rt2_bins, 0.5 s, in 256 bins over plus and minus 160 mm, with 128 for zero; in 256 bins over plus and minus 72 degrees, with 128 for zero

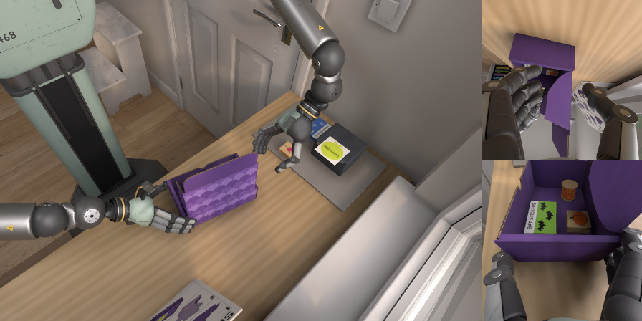R 474 61 811, 29 82 -50, 96 -26 14, 126, tips 0 -78 143, 23 79 143, 0 76 145, -23 71 148. L 571 311 906, -5 -68 -73, 100 -7 0, 59, tips 0 39 145, 23 -37 146, 0 -37 146, -23 -37 146. Base. Camera 848 -104 1608, -38 41 -83, 68 73 5

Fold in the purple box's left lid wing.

0 136 108 128 128 128 145 8 128 128 128 128 128 128 128 128 128 128 128 128 128 128 128 128 128 128 136 128 128 128 128 128 128 128 128 128 128 128 128 128 128 128
